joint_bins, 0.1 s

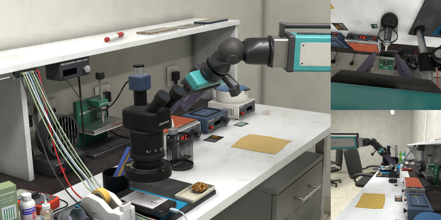R joints 54 92 21 -33 -59 -130, 350 -629 931, -6 -71 -70, 100 -9 1, 70. Torso joints 580. Camera 1631 281 1347, -78 -58 -26, -59 81 -3

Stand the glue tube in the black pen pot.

done
